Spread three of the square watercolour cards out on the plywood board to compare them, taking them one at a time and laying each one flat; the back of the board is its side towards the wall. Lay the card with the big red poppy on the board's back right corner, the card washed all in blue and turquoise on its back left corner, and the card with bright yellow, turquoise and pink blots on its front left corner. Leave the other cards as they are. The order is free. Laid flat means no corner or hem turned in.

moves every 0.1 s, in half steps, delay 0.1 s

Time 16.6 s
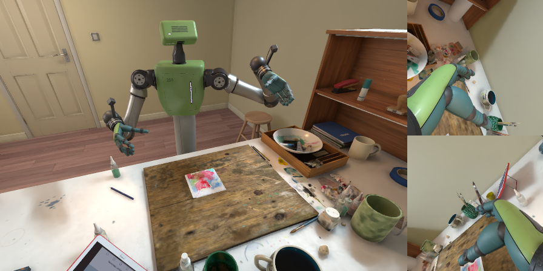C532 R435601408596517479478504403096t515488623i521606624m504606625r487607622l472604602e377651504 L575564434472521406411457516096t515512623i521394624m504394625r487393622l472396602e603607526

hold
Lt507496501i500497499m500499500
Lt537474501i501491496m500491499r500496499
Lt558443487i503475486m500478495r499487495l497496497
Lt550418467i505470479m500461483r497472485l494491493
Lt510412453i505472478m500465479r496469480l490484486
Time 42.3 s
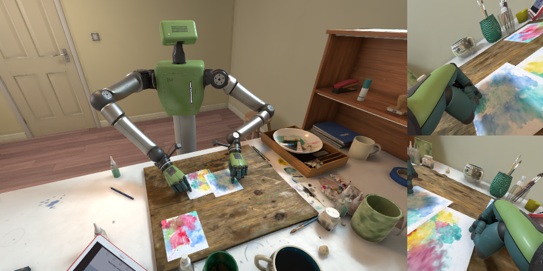C532 R482663398549586486544462419000t521544580i517547624m506543575r490540567l478538560e389574443 L535664410492590457483541589000t521457581i518458623m506456574r490460567l478461560e595620513

L590506468502500484500i499497501e522458497
L590506468502500484500i499497501e518466498
Ri499503501 L592506469502498484500i499497501e513472498
L590506468501498485500i499497501e510476497
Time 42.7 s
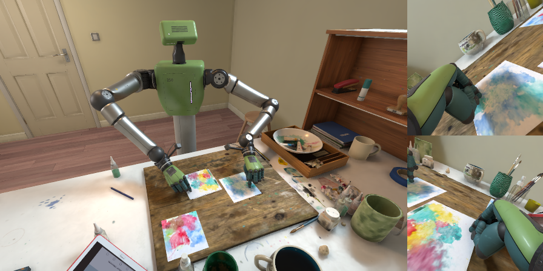C532 R482663398549586486544462419000t521544580i517547624m506543575r490540567l478538560e389574443 L554664403502591458488542590000t521457581i518456623m506456574r490460567l478461560e600611513

L592506469501500485500i499496501
L586508471502500484500i499496501
L583508474502498484500i499495501
L572506476501500485500
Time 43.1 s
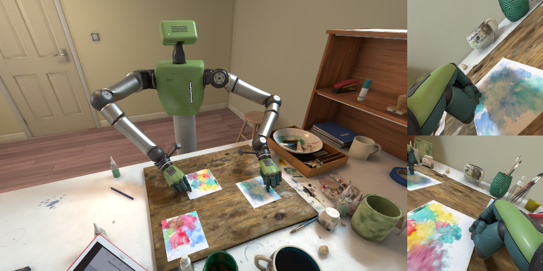C532 R482663398549586486544462419000t521544580i517548624m506543575r490540567l478538560e389574443 L573664397512590458492543590000t521456581i518455624m506456574r490460567l478461560e602606512

L566508481503500486500i498495501
Ri499504501 L557508484502498488500i498494502
L545508486500498487500
L533508490500500487500i498495501
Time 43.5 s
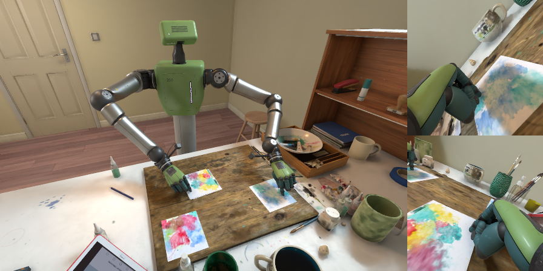C532 R482663398549586486544462419000t521544580i517548625m506543575r490540567l478538560e389574443 L586664392520589459496542590000t521456580i517453624m506456574r490460567l478461560e602604511

L522506493501500490500
L515506495i499500500
Li499498500
Ri499505502 Li499498500
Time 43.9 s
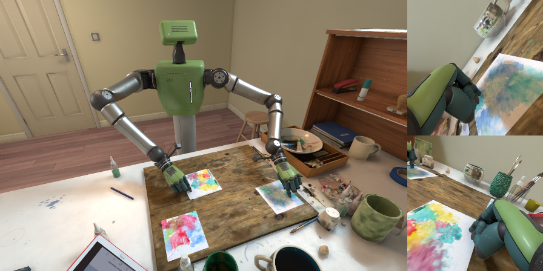C532 R482663397549586486544462419000t521544580i517547624m506543575r490540567l478538560e389574443 L592664391527587459499543590000t521456580i517450625m506456574r490460567l478461560e602605510

Li499499500
R499508502 L502504501
R500498500 L500494500
R500484500 L500482500
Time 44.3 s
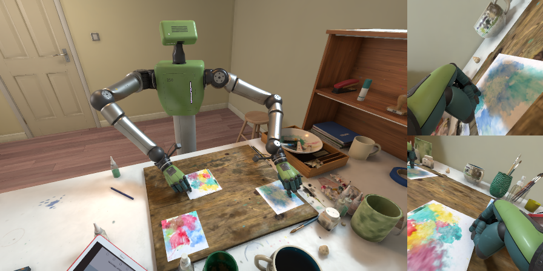C532 R482663398548586486544462419000t521544580i517549625m506543575r490540567l478538560e389574443 L592664391527587459499543590000t521456580i517451625m506456574r490460567l478461560e602605510

R502476501 L496462501501500504500i499499500
R499474502i500497499 L489450502499500510500i500499500
R498476506i501496499 L463454508499500515500
R498474512 L436462514500500517500i500498501
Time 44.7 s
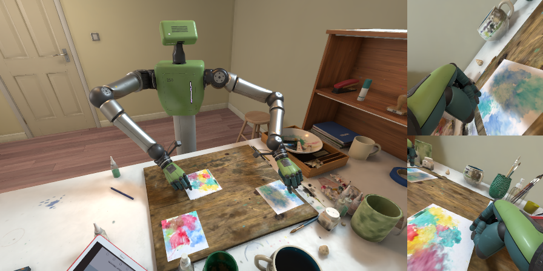C532 R482659398548587486544463418000t521544580i517552626m506543575r490540567l478538560e389570443 L591657391524588459497542590000t521456580i517453624m506456574r490460567l478461560e603600511

R496480524 L414474516500500517500i500498501e501494498
R495488532 L405486517498500518500
R494496536 L403494517498500518500
R494498536 L405500517500500519500
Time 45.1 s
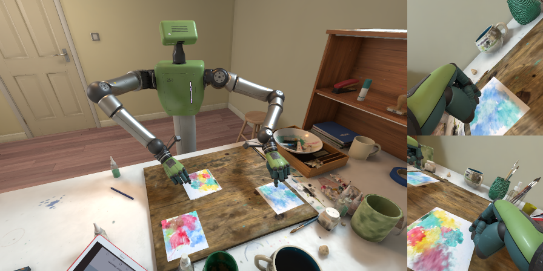C532 R481655403548587486544463418000t521544580i517548625m506543575r490540567l478538560e388565444 L573651394512590459492542590000t521456580i517452625m506456574r490460567l478461560e604599511

R494502534 L402502519500500519500i500501500
R496504530 L402502519499500521500
R496506524 L402504519499500521500e478540484
R496508518 L402508519500500519500
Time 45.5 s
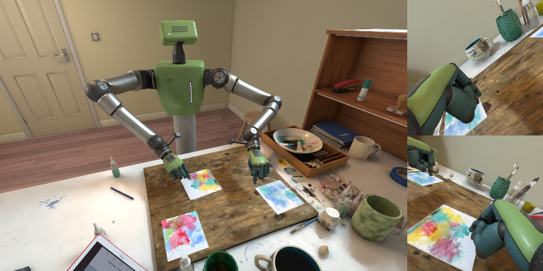C532 R480655410548587486544463418000t521544580i517548625m506543575r490540567l478538560e386564445 L552651398499591458485541590000t521456580i518453624m506456574r490460567l478461560e600607509

R497510514 L403510517498502518500
R499508508 L407512516498502518500
L418516516500500517500
L430518513500500517500
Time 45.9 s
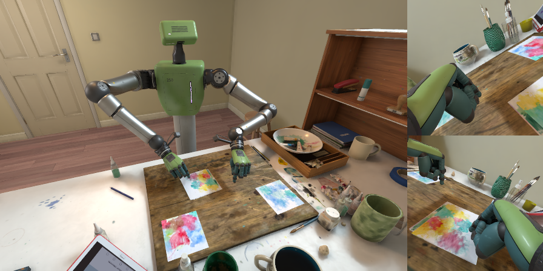C532 R479657413548587486544463418000t521544580i517548625m506543575r490540567l478538560e386565445 L530653402486589457480540590000t521456580i518453624m506456574r490460567l478461560e594618505

R500500500 L454520509499500515500e479530499
L473520505499500515500e488518504
L489514502e494508504
hold
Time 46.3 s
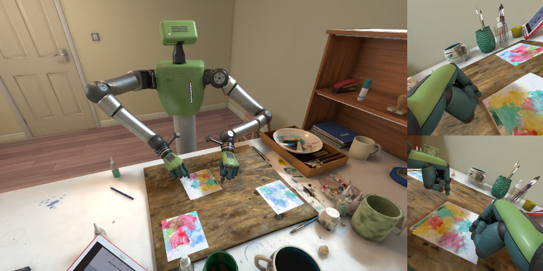C532 R479657413548587486544463418000t521544580i517548625m506543575r490540567l478538560e386565445 L519657404476587457475538589000t521456580i518453624m506456574r490460567l478461560e588626505

hold
L500500500
R500502500
R502510501500498500500 L496508501500498500500
R504518501500496500500 L492518504
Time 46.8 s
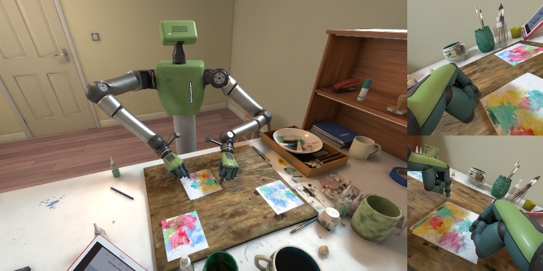C532 R479658413548587486544463418000t521544580i517548625m506543575r490540567l478538560e386566445 L518658404475587457475537589000t521456580i518453624m506456574r490460567l478461560e588626505

R504522501500496500500 L494526504500496500500
R502524501500496500500 L497528501500494500500
R501522498500496500500 L498524499
R500518500500496500500 L500518500500496500500
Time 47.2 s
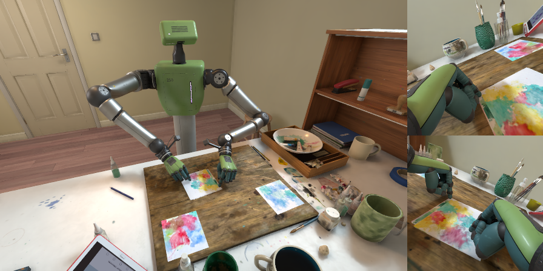C532 R480662413548587488547463420000t521544580i517548625m506543575r490540567l478538560e386570444 L517664405476587456472537589000t521456580i518453624m506456574r490460567l478461560e585630506

R497508501 L500510500
R492504504 Li499498501
R484504503
R477504505
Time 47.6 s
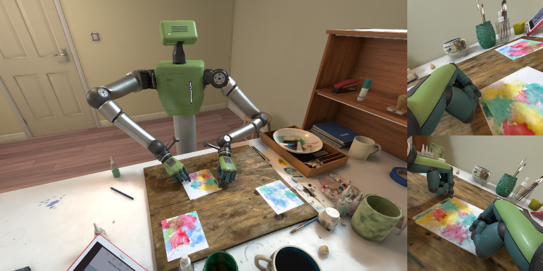C532 R479663414549587489548462421000t521544580i517550625m506543575r490540567l478538560e385572444 L517664405477586455471538588000t521456580i517453624m506456574r490460567l478461560e584631507

R474504508i500498499
R474504508i500497499e471508511 Li500499500
R483504505
Ri500496499 Li500501500
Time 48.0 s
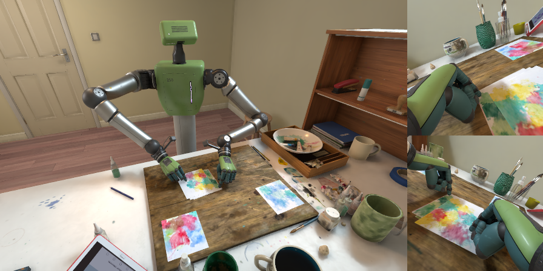C532 R474663415549586488548462421000t521544580i517550625m506543575r490540567l478538560e380572446 L517664405477586455471538588000t521456580i517452624m506456574r490460567l478461560e584631507

Li499500500
hold
Ri500497499 Li500499500
Ri500497499 L500508500i500501500
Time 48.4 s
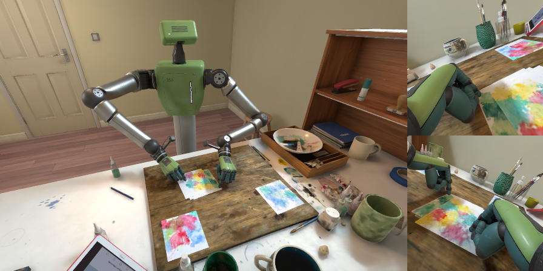C532 R474663415549586488548462421000t521544580i517548625m506543575r490540567l478538560e379573446 L517664405477586455471538588000t521456580i517453624m506456574r490460567l478461560e584631507

R499496502 L500498500i500499500
R503486499 L497486501
R513480481 L488478511i500498500
R526478462i500501500 L474476525i500498501
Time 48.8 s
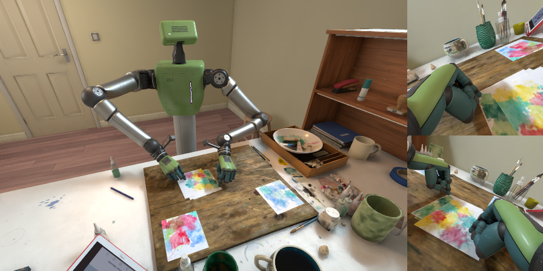C532 R475662414549587489548463421000t521544580i517546624m506543575r490540567l478538560e379571446 L517662405477587456471537588000t521456580i518454624m506456574r490460567l478461560e584631506

R539482437i500502501 L460484541e490512503
R546492423i500502501 L449492550e483520507
R549502422i500502501 L446500551e475528510
R547508427 L449508548e475530512
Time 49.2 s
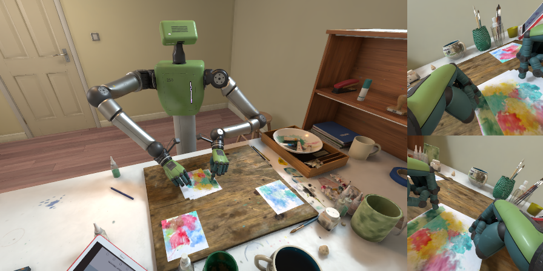C532 R483659400549587489548463421000t521544580i518547624m506543575r490540567l478538560e386570444 L507659414477587456471537588000t521456580i518452625m506456574r490460567l478461560e582634507

R534514444 L464514536
R521518465 L478518522
R510518484 L488518511
R502516494 L497516501
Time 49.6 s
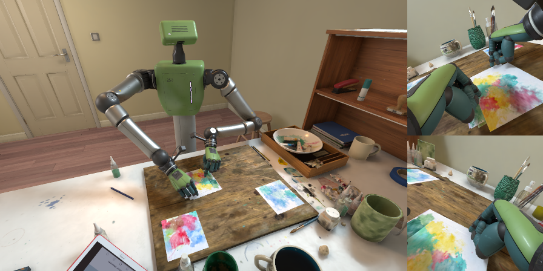C532 R490662390549587489548463421000t521544580i518547624m506543575r490540567l478538560e394577442 L500662421477587456471537588000t521456580i518452625m506456574r490460567l478461560e577639510

R500514500 L500512500
R500512500i499501500 L500508500
R499512502
hold
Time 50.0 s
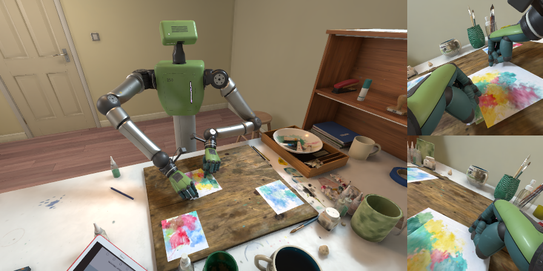C532 R490663389549586488548462421000t521544580i518546624m506543575r490540567l478538560e395580442 L500664421477586455471538588000t521456580i518452625m506456574r490460567l478461560e577640510

Li499501500
Ri499503501
L502506501
L504506508501500498500
Ri499504501 L504506518499502497500
L508506530499502496500
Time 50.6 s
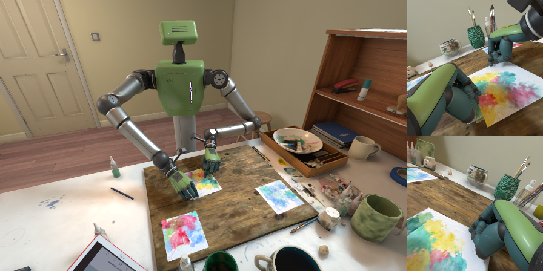C532 R490663390549586488548462421000t521544580i517546624m506543575r490540567l478538560e395580442 L500664422477586455471538588000t521456580i517450625m506456574r490460567l478461560e577640511

L513504543501502496500i500504499
L516506557501502496500e528480535
Ri499505502 L519506566499502496500i501506498e534474542
L529508569499502496500e540464548
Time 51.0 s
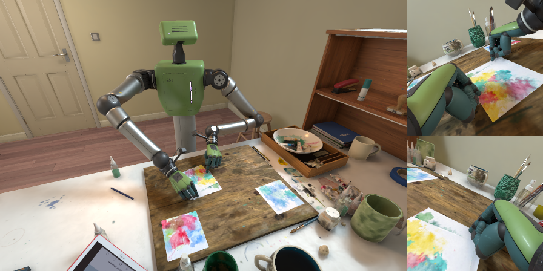C532 R490663390549586488548462421000t521544580i517546624m506543575r490540567l478538560e395580442 L503664432479587455474540588000t521456580i517450625m506456574r490460567l478461560e581637517

L543508566501502496500
Ri499505501 L568508537501502496500
L590508508499502496500
Ri499503501 L602508493500502494500
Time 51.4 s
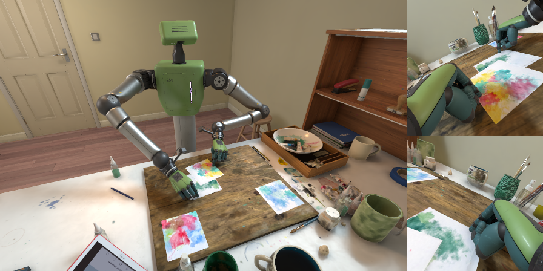C532 R490663390549586488548462421000t521544580i517548624m506543575r490540567l478538560e395580442 L514664442480587454476541588000t521456580i518455624m506456574r490460567l478461560e592626526

Ri500501501 L602508493502502494500i500501500e561382500
Ri500500501 L602508500501502496500
Ri499503501 L601510508499502496500i499500500
L599510520500502494500i499499500
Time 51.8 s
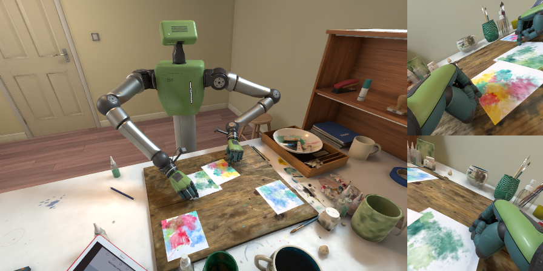C532 R490663390549586488548462421000t521544580i517548624m506543575r490540567l478538560e395580442 L535664442482587454479542588000t521456580i518454624m506456574r490460567l478461560e604602527

L594510527500502494500
L582510533501502496500i499500500
L570510535501502496500
L556510534501502496500i499499500
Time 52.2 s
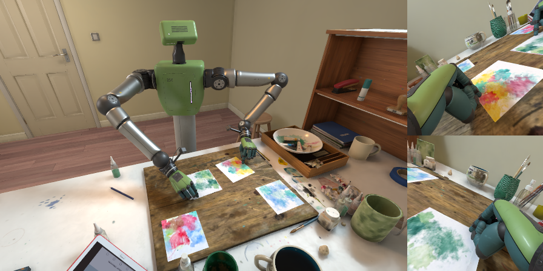C532 R490663390549586488548462421000t521544580i517548625m506543575r490540567l478538560e395580442 L553664448484587453482544588000t521456580i517453624m506456574r490460567l478461560e609576523

L544510532502500494500
L531510526501500496500
L521510520501502496500i499500500
L513510511i499499500
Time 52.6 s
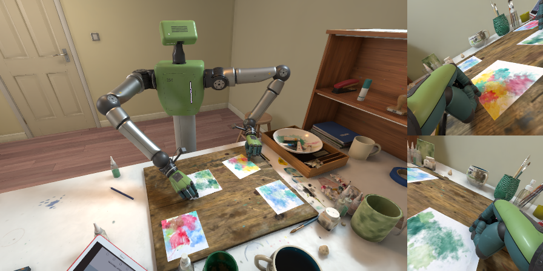C532 R490663390549586488548462421000t521544580i517548625m506543575r490540567l478538560e395580442 L561664454486587453484545588000t521456580i517452625m506456574r490460567l478461560e608566519

hold
Li500501499
hold
R500510500 L504508501i500501500
R500498500 L502496501
R500482500 L500482500
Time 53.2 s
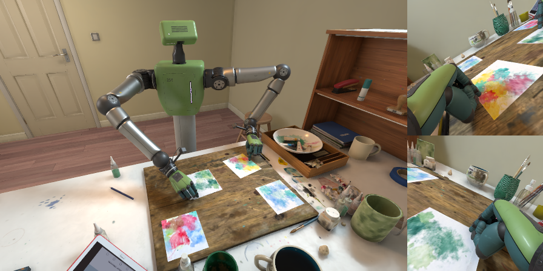C532 R490663390549586488548462421000t521544580i517548625m506543575r490540567l478538560e395580442 L562664455486587453485545588000t521456580i517452625m506456574r490460567l478461560e608564519

R497466501 L497468497
R490454503i500498499 L499458496
R479446505 L503450492
R466440505i500498499 L506444489
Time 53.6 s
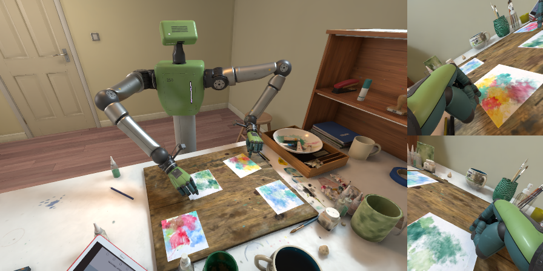C532 R489657390549587489548463421000t521544580i517550625m506543575r490540567l478538560e394573442 L562658454486588454485544588000t521456580i517452625m506456574r490460567l478461560e607557516

R459446507i500498500 L505448487
R459458509i500497499 L505456485
R468472508i500498500 L507466486
R476482507i500501500 L506476489
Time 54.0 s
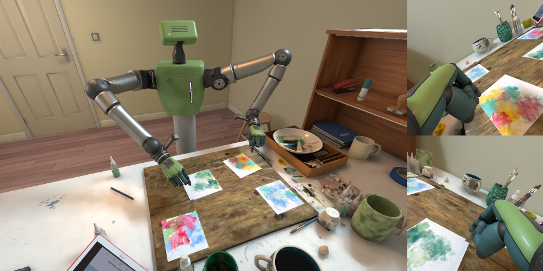C532 R481646392549587488548463420000t521544580i517547624m506543575r490540567l478538560e386562445 L563647452486588454485544588000t521456580i517452625m506456574r490460567l478461560e602543514

R486490504 L505488493
hold
Ri500502501
Ri500502501
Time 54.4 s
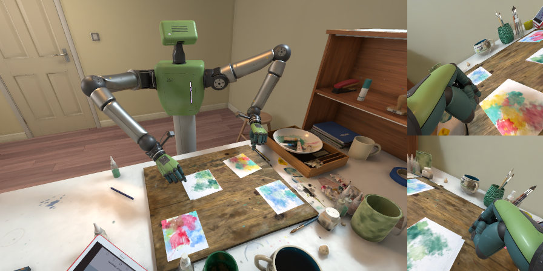C532 R478643392549587489548463421000t521544580i518546624m506543575r490540567l478538560e383560446 L564644450486588454485544588000t521456580i517452625m506456574r490460567l478461560e601539514

hold
hold
hold
hold
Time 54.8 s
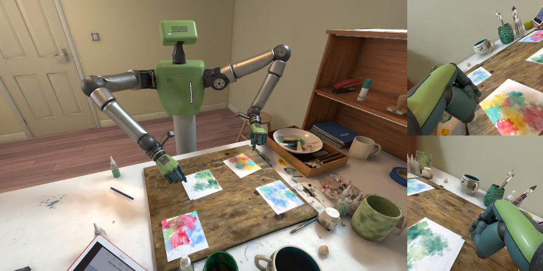C532 R478643392549587489548463421000t521544580i518547624m506543575r490540567l478538560e383560446 L564644450486588454485544588000t521456580i517452625m506456574r490460567l478461560e601539514

hold
hold
hold
hold
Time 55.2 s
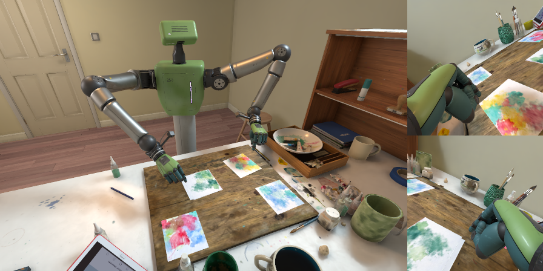C532 R478643392549587489548463421000t521544580i518547624m506543575r490540567l478538560e383560446 L564644450486588454485544588000t521456580i517452625m506456574r490460567l478461560e601539514

hold
hold
hold
hold
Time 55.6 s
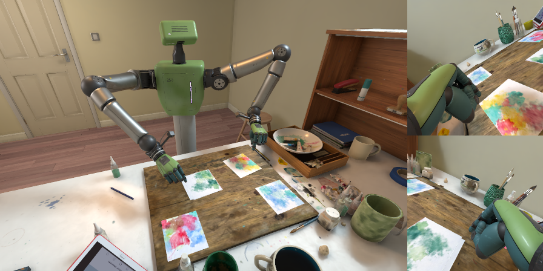C532 R478643392549587489548463421000t521544580i518547624m506543575r490540567l478538560e383560446 L564644450486588454485544588000t521456580i517452625m506456574r490460567l478461560e601539514

done
